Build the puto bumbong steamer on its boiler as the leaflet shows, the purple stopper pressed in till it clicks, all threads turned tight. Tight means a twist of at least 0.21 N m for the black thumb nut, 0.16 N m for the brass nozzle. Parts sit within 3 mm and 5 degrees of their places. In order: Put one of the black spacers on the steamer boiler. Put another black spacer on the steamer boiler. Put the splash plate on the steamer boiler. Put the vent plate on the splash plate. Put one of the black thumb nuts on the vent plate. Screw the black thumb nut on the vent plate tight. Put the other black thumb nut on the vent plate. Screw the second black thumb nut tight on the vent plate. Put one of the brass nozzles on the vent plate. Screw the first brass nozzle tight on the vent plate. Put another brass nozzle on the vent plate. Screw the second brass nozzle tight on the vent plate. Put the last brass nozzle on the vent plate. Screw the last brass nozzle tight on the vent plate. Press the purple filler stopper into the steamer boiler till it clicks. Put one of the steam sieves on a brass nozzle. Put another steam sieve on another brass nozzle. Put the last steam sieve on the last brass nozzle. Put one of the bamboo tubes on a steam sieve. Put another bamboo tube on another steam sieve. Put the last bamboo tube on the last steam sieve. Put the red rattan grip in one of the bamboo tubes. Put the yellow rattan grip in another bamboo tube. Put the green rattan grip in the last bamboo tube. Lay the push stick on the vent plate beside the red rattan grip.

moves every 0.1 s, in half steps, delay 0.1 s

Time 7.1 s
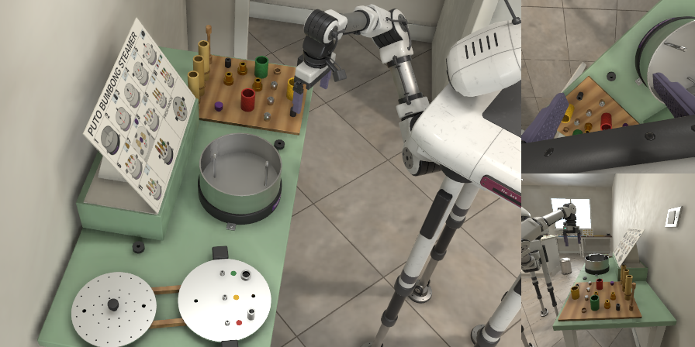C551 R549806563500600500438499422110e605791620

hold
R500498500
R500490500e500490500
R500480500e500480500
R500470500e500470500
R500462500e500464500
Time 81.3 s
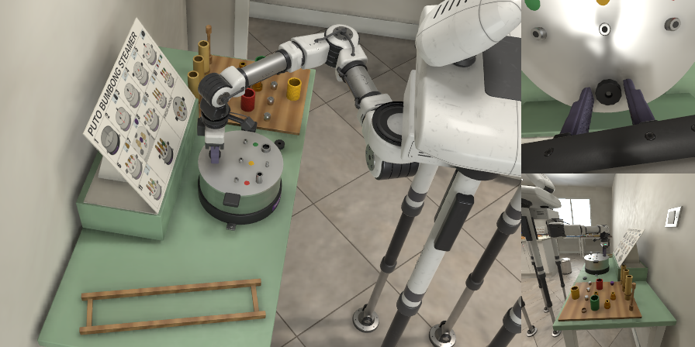C551 R488838540499600499509499400040e566781586

R500500500500496500500
R500498500501500502460
R500500500
hold
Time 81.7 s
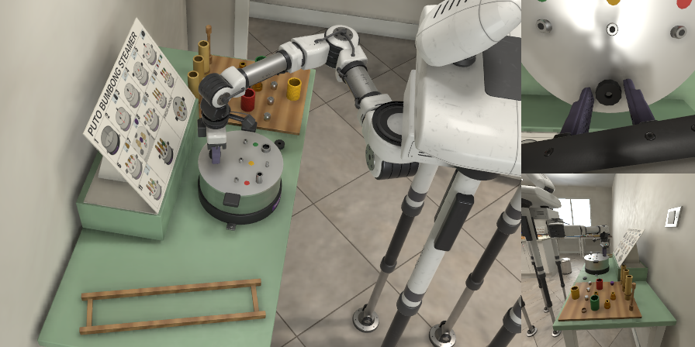C551 R488838540499600500510500401040e567781586

hold
hold
hold
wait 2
R500502500499544498500
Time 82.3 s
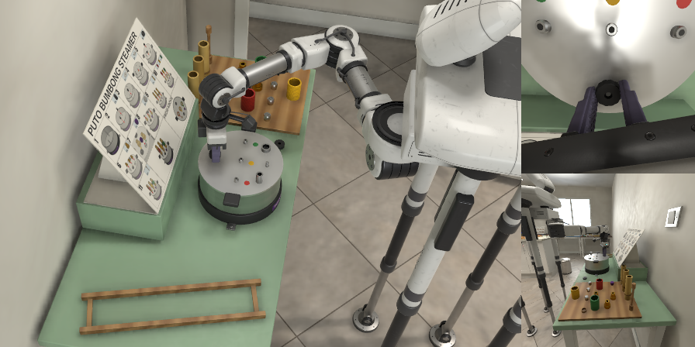C551 R488838540499600500510500401029e567781586

R500502500499588498500
R500502500499604498500
R500502500499606498500
R498500501500606500500
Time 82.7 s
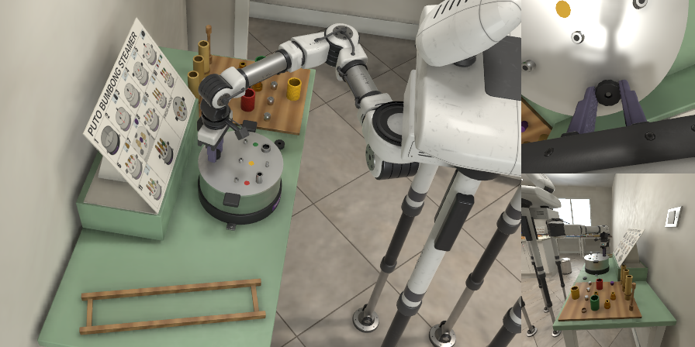C551 R488838539499600500443500418029e566779586

R499500503498606501500
R501500502498606501500
R501500502498606501500e502496499
R501500502498606501500
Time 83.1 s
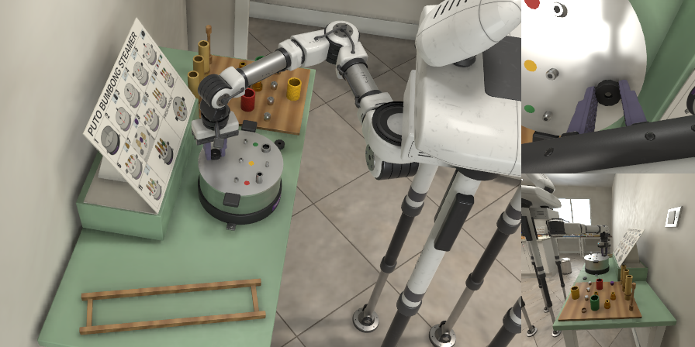C551 R487838539499600500402499483029e566777585

R501500502498608501500
R501500502500608500500
R502500504500606500500
R502500504500606500500e505496502
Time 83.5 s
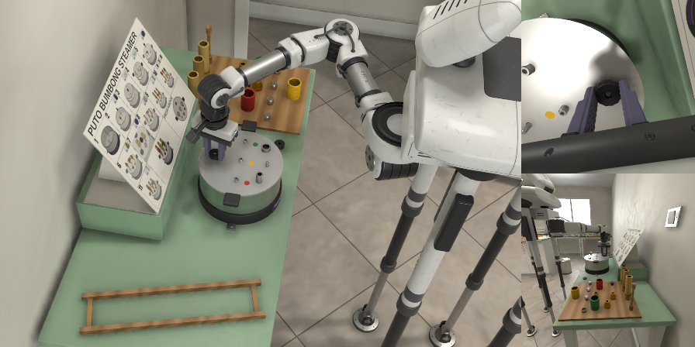C551 R487838539499600500419500558029e566775585

R504500503500606500500
R504500503500606500500
R504500503500606500500
R503500501500606500500
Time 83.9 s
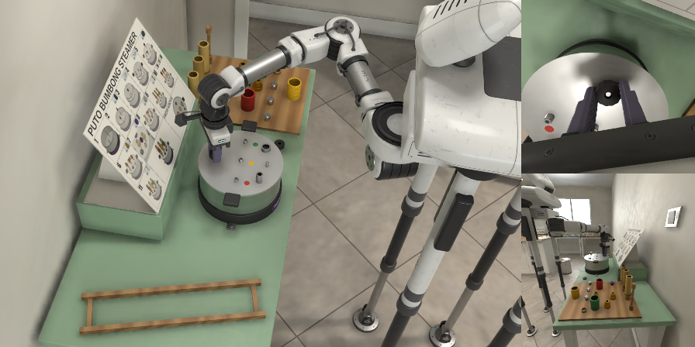C551 R487838540499600500484500599029e566773585

R503500501500606500500
R504500500499606498500
R504500500499608498500
R504500500499608498500
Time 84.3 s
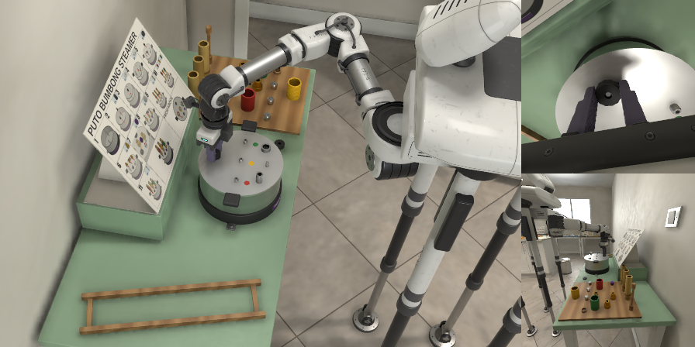C551 R487838540499600500559500580029e566769584

R504500500497606499500e501490497
R504500498497606499500
R504500498497606499500
R504500498498606501500
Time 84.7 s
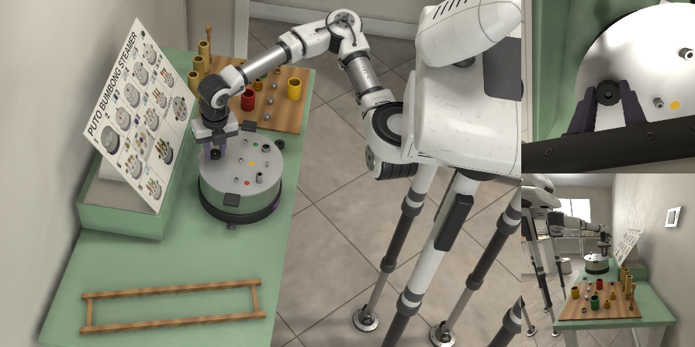C551 R487838540499600501599500514029e566766583

R502500499498606501500e504488498
R502500499498606501500
R502500499498598501511
R502500499498562501500
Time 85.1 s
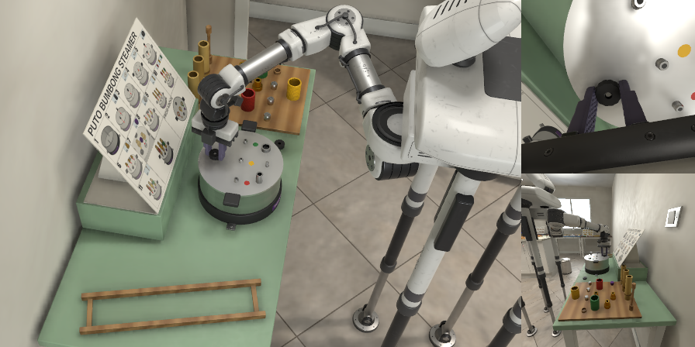C551 R487838540500600500581500441029e566762582

hold
hold
R500500500500500500500
hold
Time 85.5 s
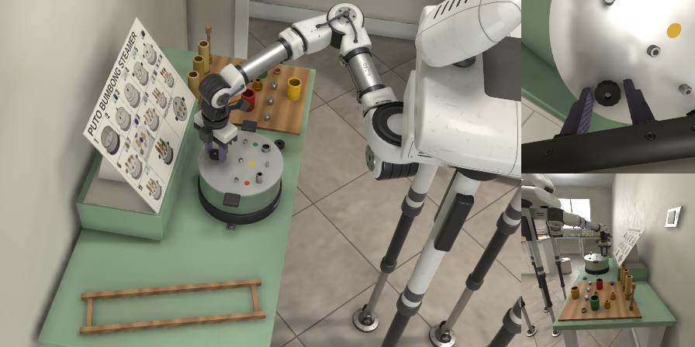C551 R488838540500600500575500433040e566761582

R499500498500492500500
R500500500500456500500
R500500500500416500500
R498500501500398500500
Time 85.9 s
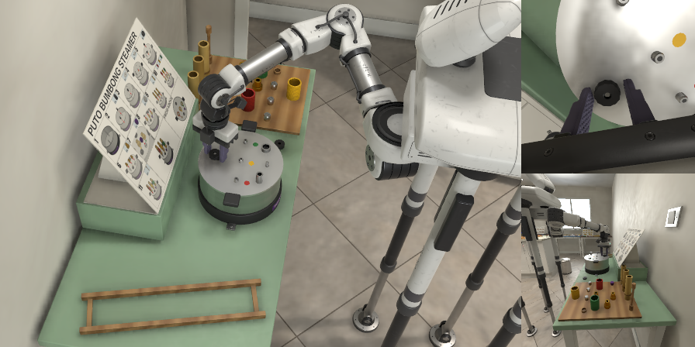C551 R488838540500600500592500460040e566763583

R500500500500394500500
R500500500500394500500
R500500500501394502500e503526507
R500500500501394502500
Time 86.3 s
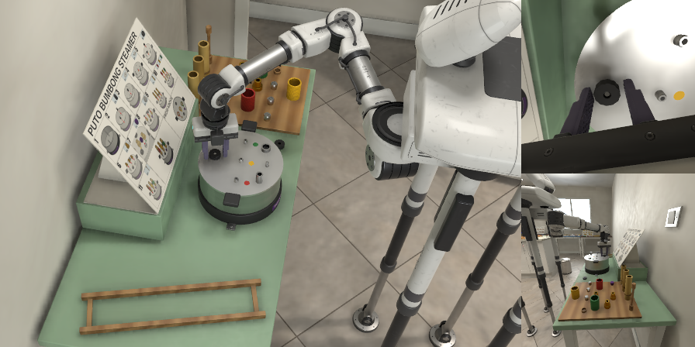C551 R488838540499600500593501537040e566767584

R500500500500394500500
R500500500500394500500
R500500500500394500500
R500500500500394500500
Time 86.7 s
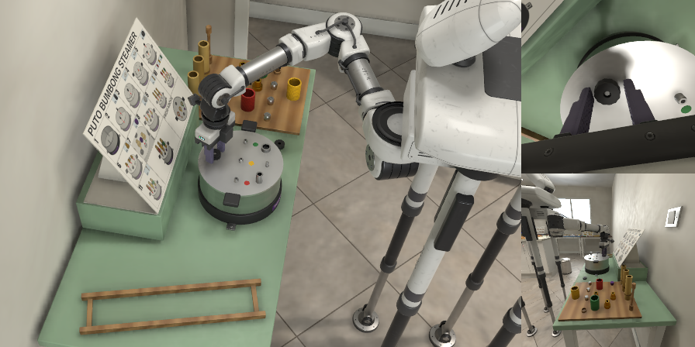C551 R488838540499600500539500592040e566771585

R500500500500394500500
R500500500500394500500
R500500500500394500500
R500500500501394502500
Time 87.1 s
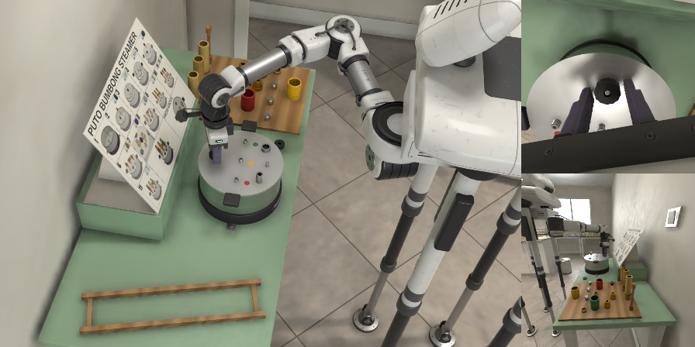C551 R488838540500600500462500592040e566773585

R499500498501394502500
R500500500500394500500e498516501
R500500500500392500500
R500500500500394500500
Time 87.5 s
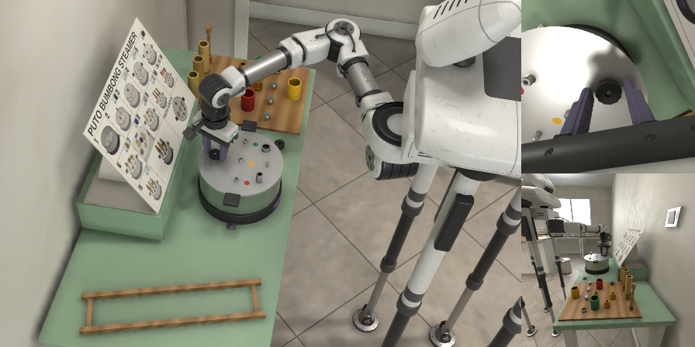C551 R488838540499600500407499537040e567776585

R500500500500394500500
R500500500500394500500
R500500500500394500500
R500500500501394502500
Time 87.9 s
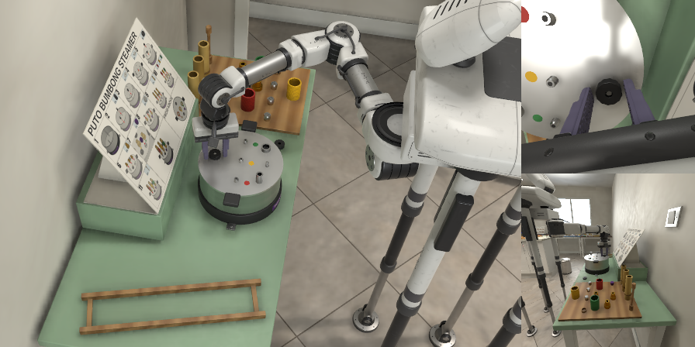C551 R488838540500600499408499460040e566778586

R500500500501394502500
R500500500502394499500
R498500501502394499500
R498500501500394500500
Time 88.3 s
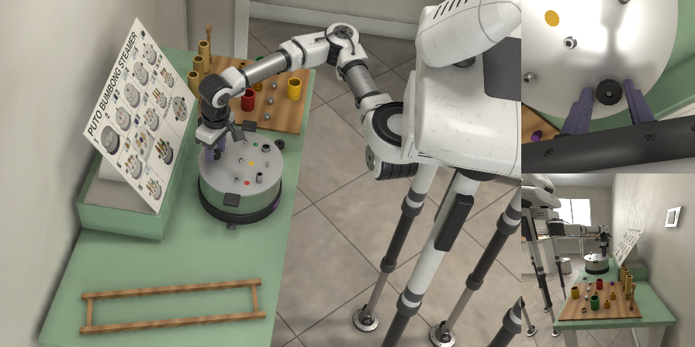C551 R487838540499600500464500407040e566779586

R500500500500400500500
R502500499500438500500
R502500499500478500500
R500500500500496500500
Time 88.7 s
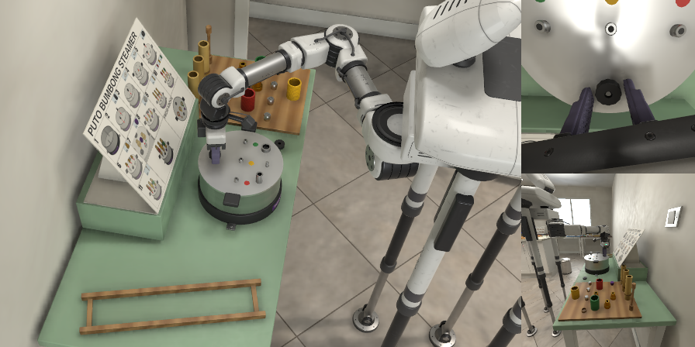C551 R488838540499600500511500401040e566780586

R500500500500500500460
R500502500e497508499
hold
hold
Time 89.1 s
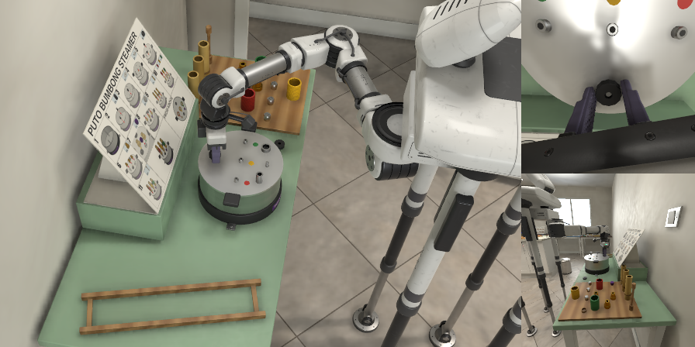C551 R488838540500600500511500401030e566781586

hold
hold
R500500500500544500500
R500500500500588500500
R500500500500604500500
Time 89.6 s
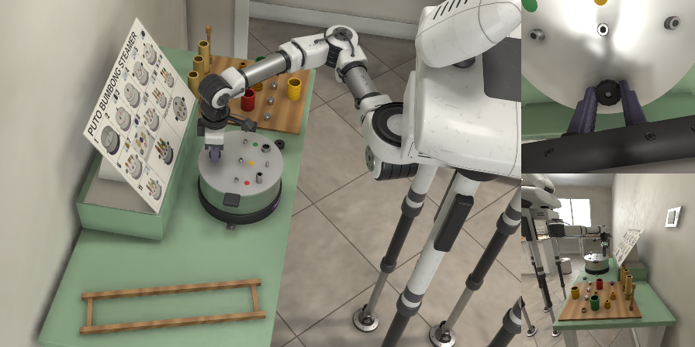C551 R488838540499600500479500402029e566780586

R500500500500606500500
R501500502500606500500
R501500502500606500500e500498500
R501500502500608500500
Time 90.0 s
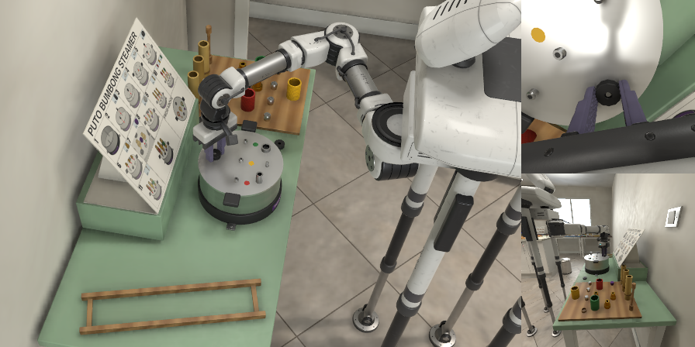C551 R488838539499600500416499446029e566779586

R501500502500608500500
R501500502498606501500
R501500502498606501500
R501500502498606501500
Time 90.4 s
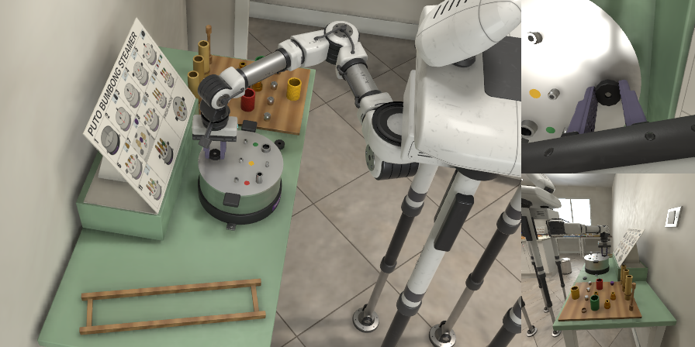C551 R487838539499600500402499522029e566777585

R501500502500606500500
R501500502500608500500
R504500503500608500500
R504500503500606500500
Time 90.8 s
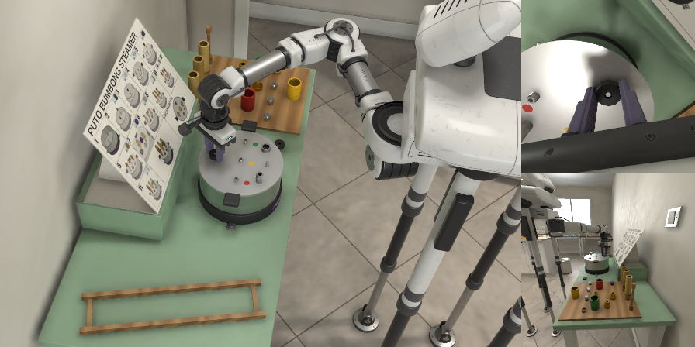C551 R487838539499600500447500585029e566774585

R503500501500606500500e505496502
R503500501500606500500
R503500501498606501500
R503500501498608501500
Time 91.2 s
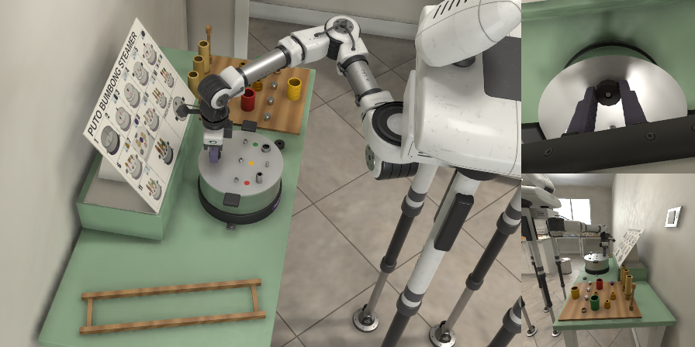C551 R487838540499600500523500597029e566772585

R503500501499608498500
R504500500497606499500
R504500500497606499500
R504500498497606499500
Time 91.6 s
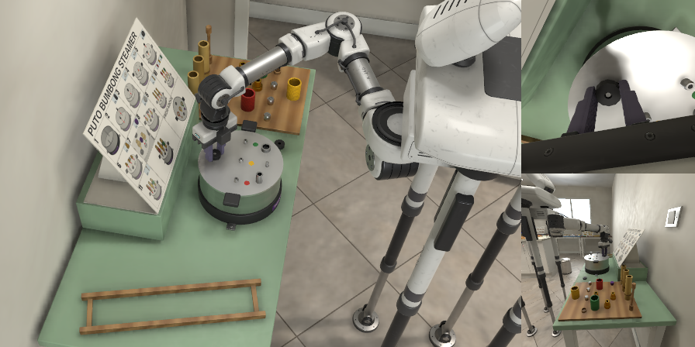C551 R487838540499600501586501551029e566768584

R502500499497606499500
R502500499497606499500e502492499
R502500499498606501500
R502500499498608501500
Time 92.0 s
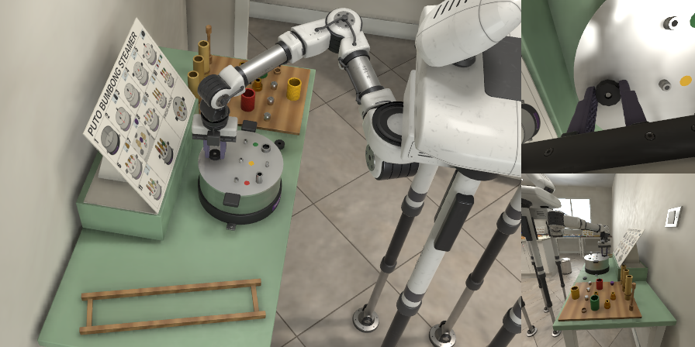C551 R487838540500600501597501475029e566765583

R502500499498600501511
R502500499498562501500
R502500499498522501500
hold
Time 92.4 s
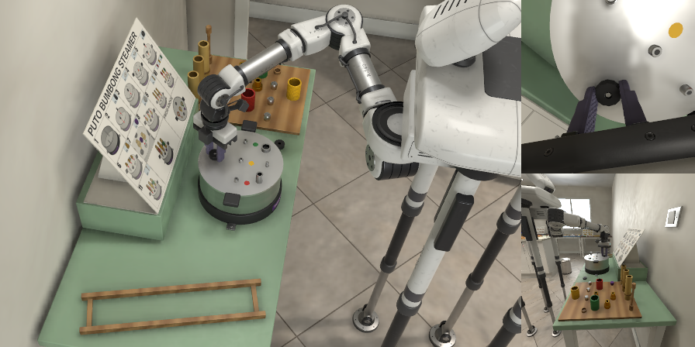C551 R488838540500600500574500433040e566763583

hold
hold
R498500501500492500500
R498500501500456500500
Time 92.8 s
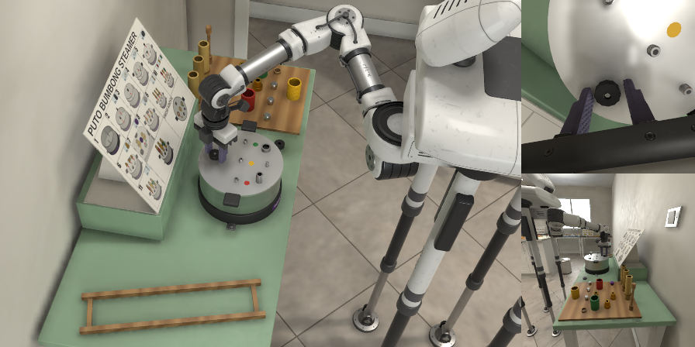C551 R488838540499600500576500435040e566763583

R500500500500416500500
R500500500500398500500
R500500500500394500500
R500500500501394502500
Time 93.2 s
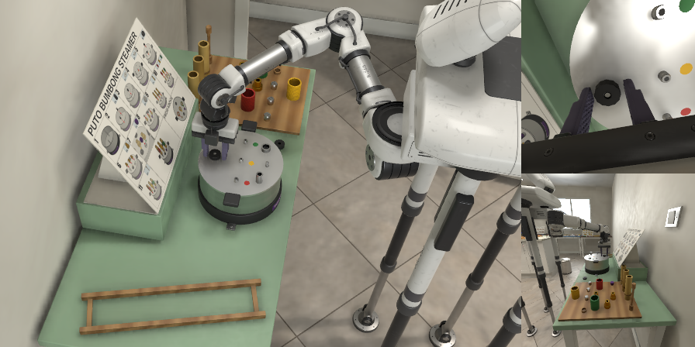C551 R488838540500600500600500498040e566766584

R500500500501394502500e503522505
R500500500500392500500
R500500500500392500500
R500500500500394500500
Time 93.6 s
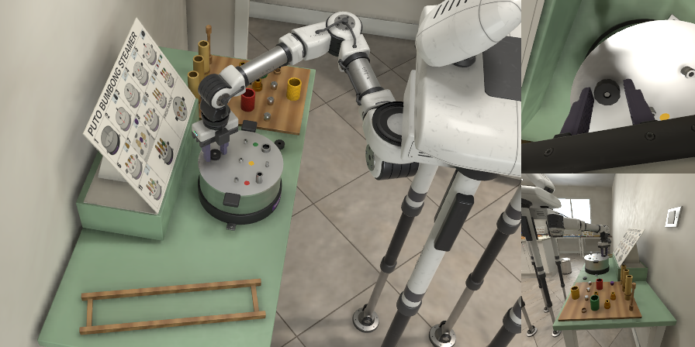C551 R488838540499600500571501570040e566770585

R500500500501394502500
R500500500501394502500
R500500500500394500500
R500500500500394500500
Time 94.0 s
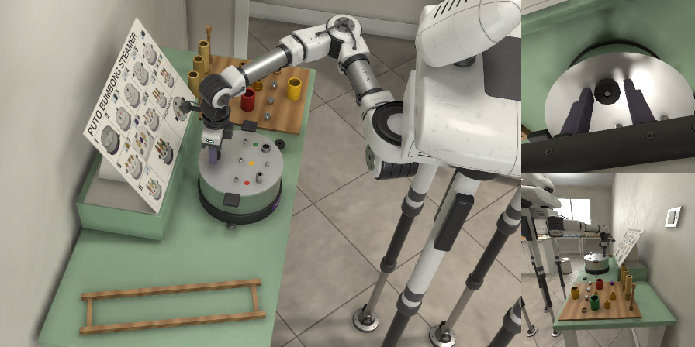C551 R488838540499600500500500600040e567773585

R500500500500392500500e502518504
R500500500503392501500
R499500498501394502500
R499500498500394500500
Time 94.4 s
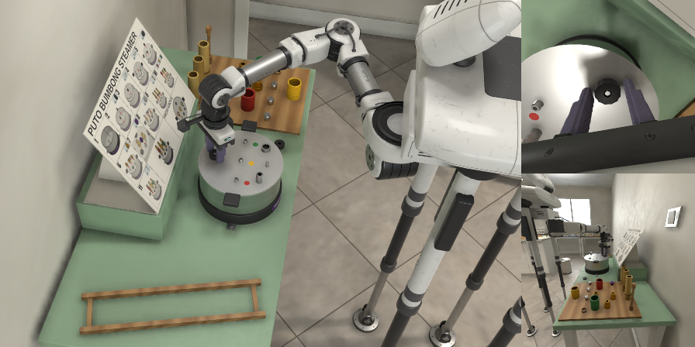C551 R488838540499600500428499570040e566776585

R501500502500394500500
R500500500500394500500
R500500500500394500500
R500500500502392499500
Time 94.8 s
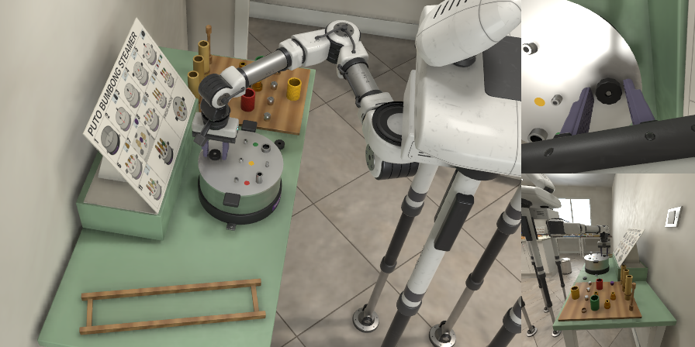C551 R488838540499600499400499498040e566777586

R500500500503392501500e501514502
R500500500500394500500
R500500500500402500500
R500500500500438500500
